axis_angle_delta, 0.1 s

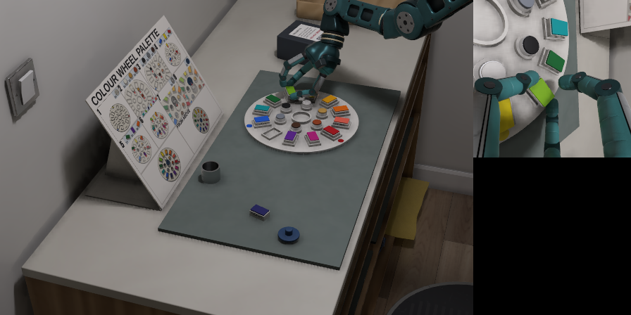R 591 -148 54, 65 34 -68, 72 -54 43, 34, tips 0 -28 152, 16 9 149, -25 14 152. Base. Camera 104 1583 1121, 28 -76 -58, -94 -33 -3

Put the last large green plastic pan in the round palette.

position: -0.2 0.0 -0.3; rotation: 0.26 0.96 0.05 0.3; gripper: 1.9; thumb: 0.0 0.9 -0.2; index: 0.0 0.0 0.0; middle: 1.0 -0.6 -0.3
base: 0.0 0.0 0.0
